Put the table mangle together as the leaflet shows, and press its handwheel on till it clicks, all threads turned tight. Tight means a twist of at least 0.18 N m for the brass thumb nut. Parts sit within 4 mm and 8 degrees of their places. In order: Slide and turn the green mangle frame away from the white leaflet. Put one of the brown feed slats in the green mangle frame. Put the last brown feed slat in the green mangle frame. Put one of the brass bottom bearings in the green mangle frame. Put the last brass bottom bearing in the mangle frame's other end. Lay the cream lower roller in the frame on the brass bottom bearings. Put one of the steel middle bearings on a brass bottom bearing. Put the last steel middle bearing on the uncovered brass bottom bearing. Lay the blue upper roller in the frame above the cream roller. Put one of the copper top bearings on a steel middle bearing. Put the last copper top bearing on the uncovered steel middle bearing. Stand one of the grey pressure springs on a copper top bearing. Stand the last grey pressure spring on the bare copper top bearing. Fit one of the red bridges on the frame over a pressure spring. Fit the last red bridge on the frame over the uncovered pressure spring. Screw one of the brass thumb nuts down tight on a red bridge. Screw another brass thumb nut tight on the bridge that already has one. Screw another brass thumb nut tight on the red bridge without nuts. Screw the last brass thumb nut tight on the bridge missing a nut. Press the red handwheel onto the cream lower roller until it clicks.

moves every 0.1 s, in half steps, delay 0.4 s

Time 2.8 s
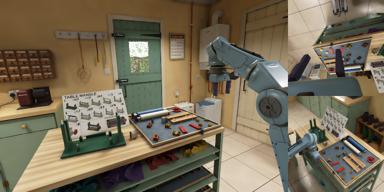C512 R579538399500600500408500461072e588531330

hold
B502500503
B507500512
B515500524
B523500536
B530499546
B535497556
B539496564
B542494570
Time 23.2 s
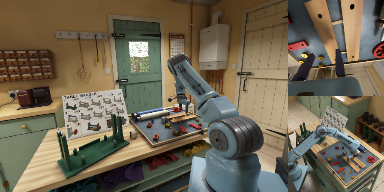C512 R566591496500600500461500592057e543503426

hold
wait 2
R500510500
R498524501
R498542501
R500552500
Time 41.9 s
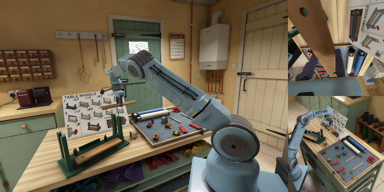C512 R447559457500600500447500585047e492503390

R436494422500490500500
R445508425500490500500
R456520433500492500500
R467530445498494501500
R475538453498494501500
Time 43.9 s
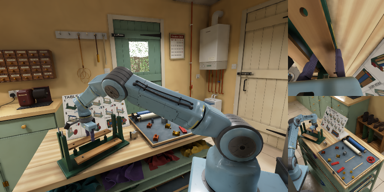C512 R416593417500600500429500570047e475515368

R500506500
R500508500
R502510499
R502510499
R500508500
R500508500
R500510500
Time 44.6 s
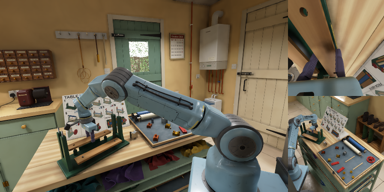C512 R416595417500600500429500570047e474516368

R500510500
R500508500
R500508500
R499508498
R500508500
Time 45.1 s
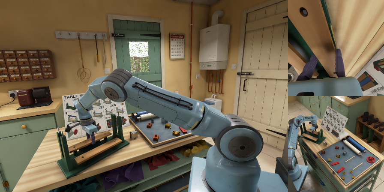C512 R416597417500600500429500570047e474517368

hold
R500502500
hold
hold
R500502500500500500510
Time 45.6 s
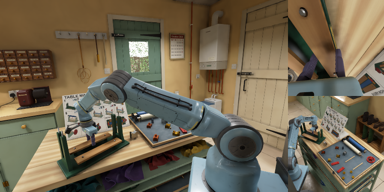C512 R416599417500600500429500570047e473518368

R500502500500500500509
R500502500
hold
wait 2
R499488502
R499474502500500500480
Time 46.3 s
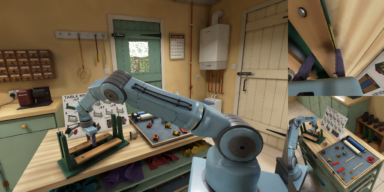C512 R416599417500600500429500570056e473518368

R502456501
R509446502
R522448498497498503500
R539456492495496503500
R561462482493494504500
R575472472493494504500
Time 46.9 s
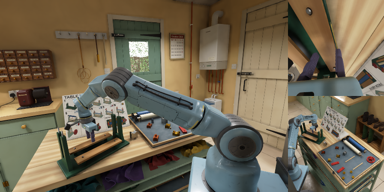C512 R417591418500600500429500570036e475514368

R590478466493494504500
R598484462491494504500
R602490461489492505500
R602492463489492505500
R598496472489492505500
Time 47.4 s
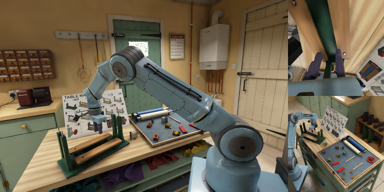C512 R437581411495600493425501566036e487494364

R591500483489492505500
R578502496489492505500
R561504511489492507500
R543506530489492507500
R529506548489492507500
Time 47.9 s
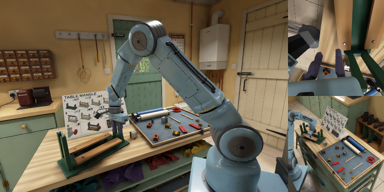C512 R461580404491598484420503560036e505478364

R514506569489492507500
R505508590489492507500
R500508601490490509500
R498508602490490509500
R503508592490494509500
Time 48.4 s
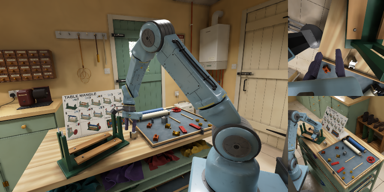C512 R472581414486595473416503554036e510478376

R514508579492494508500
R530506558496496507500
R543508545497498505500
R564510539497498503500
R581512543
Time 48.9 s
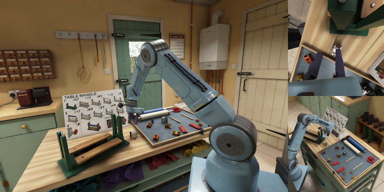C512 R473583439482591463411501547036e510490397

R594512544
R598512545
R598512545
R599512547
R596512545
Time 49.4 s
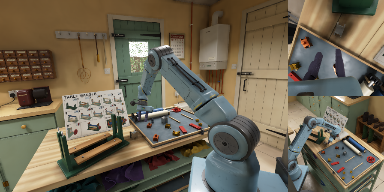C512 R491586451480590461411500545036e519493408

R596514543
R587514539
R577516536
R554516525
R533514514
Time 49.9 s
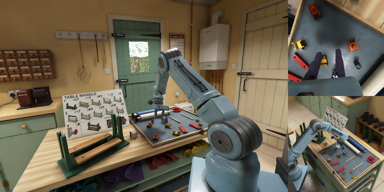C512 R521590465480590461411500545036e532497418

R514508505
hold
hold
hold
hold
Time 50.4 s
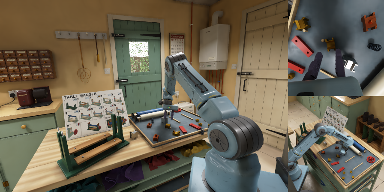C512 R532593470480590461411500545036e539501423

R499510498
R499522496500502500500
R498540492
R497550490500502500500
R496542491
R496526493
R501514496
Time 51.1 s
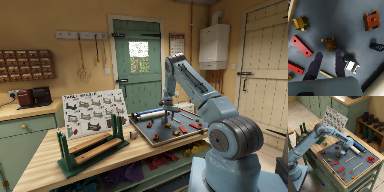C512 R531596469479590461411500546036e538503424

R503506497
R504500499
hold
R500500500500500500464
R500500500
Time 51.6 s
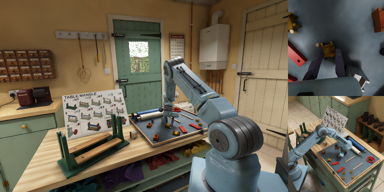C512 R531605467479590461412500547036e538506426

hold
hold
hold
hold
R500486500
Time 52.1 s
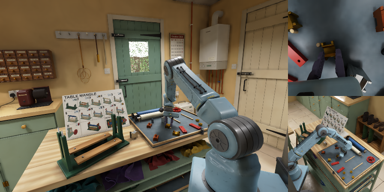C512 R531605467479590461412500547027e538505426

R500468500499502498500
R503442497501508496500
R508422490503518495500
R516410467506530492500
R523408444507538488500
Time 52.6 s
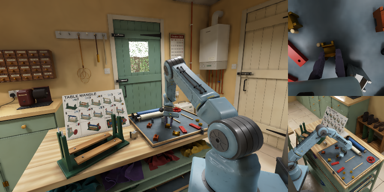C512 R531603467479590461412500547027e538503425

R519412423507544488500
R512426410506546490500
R500434403506548492500
R488442400506552492500
R471448406505556495500
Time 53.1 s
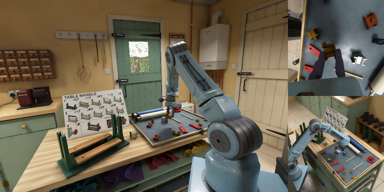C512 R535580458478593472427503568027e538482405

R459454422505558497500
R445460446506558498500
R434464468506554500500
R417464493505554503500
R401460509506556507500
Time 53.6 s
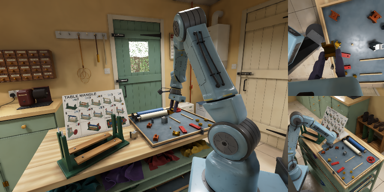C512 R532564433474596490468501595027e543463372

R393462526504554509500
R390464537504552509500
R385464542505548511500
R384462540505546511500
R390460531504542514500e427522488
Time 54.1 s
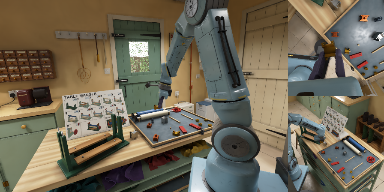C512 R507553429471595511525496597027e543460359

R393460518504540514500e430522479
R400466497503532512500
R412474478502520508500
R430490471503508503500
R445508473
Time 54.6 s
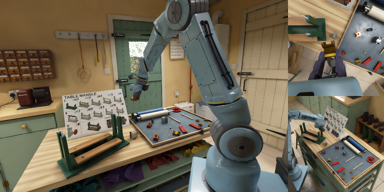C512 R479544438469592525560498580027e525465356

R461532479
R478552487
R490570494
R498584499
R500576500
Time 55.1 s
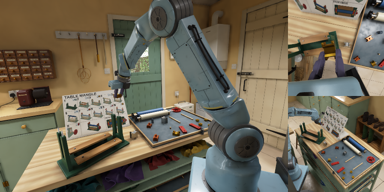C512 R458543431469590531570499571027e515469350

R502550499
R502524499
hold
hold
hold
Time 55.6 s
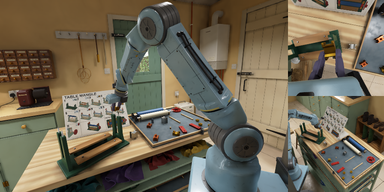C512 R457561430469590531570499572027e508473354

hold
R500500500
R500502500
R500506500
R500508500
R500508500
R500508500500498500500
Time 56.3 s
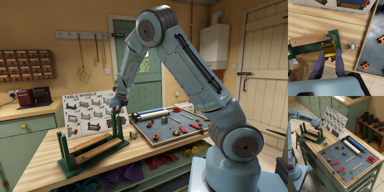C512 R457562430469590531570500572027e508474355

R500510500
R500510500
R499508498
R499508498
R500510500
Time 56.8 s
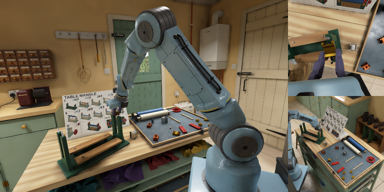C512 R457565430469590531569499572027e507474356

R500510500
R500510500
R500508500
R500508500
R500508500
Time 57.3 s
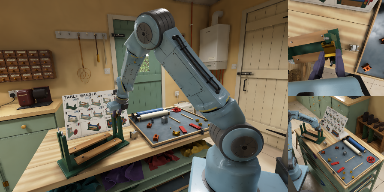C512 R457568430469590531569499572027e506475357

R500506500
hold
R502500499
hold
hold
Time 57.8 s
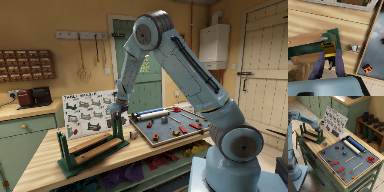C512 R457570430469590531569500572027e506476358

R500500500500500500507
hold
hold
R498498501501500504500
R498498501503500505500
R500500500509500510500
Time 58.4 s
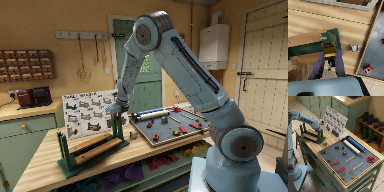C512 R457570430469590531569499572027e506476358

R498502501514500515500
R500504500514500515500
R500504500511500512500
R500502500508500508500
R502502499505498505500
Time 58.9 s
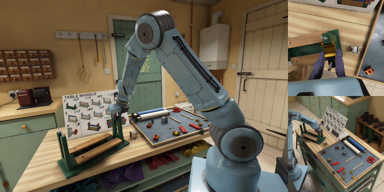C512 R457571430462585537569500572027e511473362

R502502499505498505500
R502500499506498507500
R502500499506500507500
R500498500506500509500
R500500500512498513500
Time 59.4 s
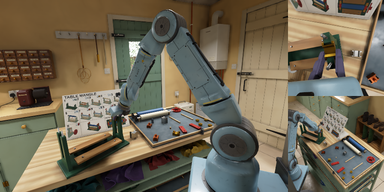C512 R457571431456578544570499572027e524471377

R500502500520498520500
R498502501523500523500e527524563
R498504501520498522500
R498516499
R498532499496500499500
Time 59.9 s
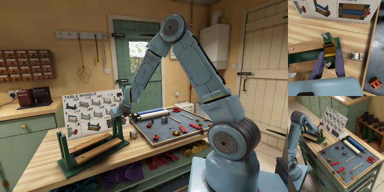C512 R457571431447567552570499572027e532473389

R499554498492500492500
R500572500494500493500
R500576500
R499568498
R501550498e490546542
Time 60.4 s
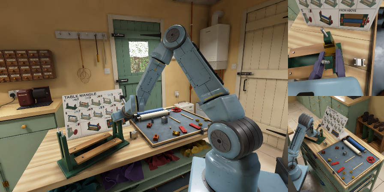C512 R456575431442559556570500572027e532479399

R500532500
R500514500
hold
hold
R502502499500498500510
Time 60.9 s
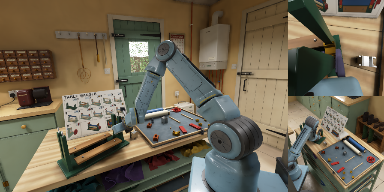C512 R456593431444561555570500572027e526492410

R500502500500500500508
R500500500500500500500
hold
R500500500
hold
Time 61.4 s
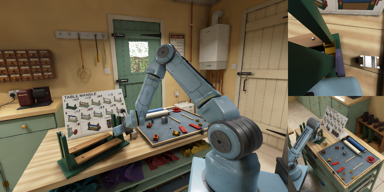C512 R457594431443561555569500572034e526492411

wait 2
R507490496e514496505
R516478490e528488503
R529458476e535464483
R537446466e537444459
R537446468
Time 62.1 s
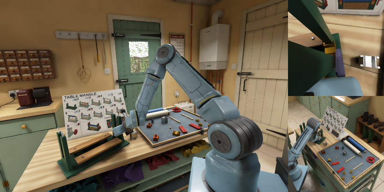C512 R456594431443561555569500572035e528492411

R534458479501498498500
R536476497501492489500
R541494516505486478500
R547508537508474467500
R549514551509464456503
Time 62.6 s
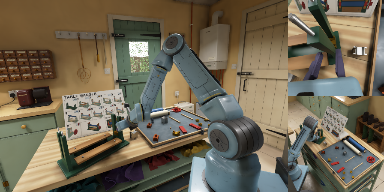C512 R465582424443561555569500572035e537480402

R549516560510458452500
R545514561508454452500
R543514555506450453500
R547514546504448453500
R554514533503446456500
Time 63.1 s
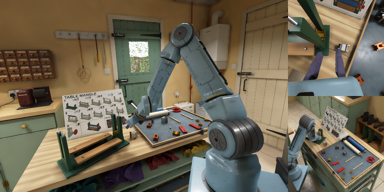C512 R477582432451573547547477585038e543474397

R561512521502444458500
R572512508498442459500
R579514494496442462500
R591514483493440465500
R601514474491438467500
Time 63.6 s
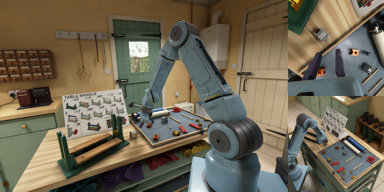C512 R491586445467589531488463592038e540473394

R604514471488440470500
R608514470487440472500
R596514481486448479500
R580514490488458485500e540506519
R553518499491474490500e528510520
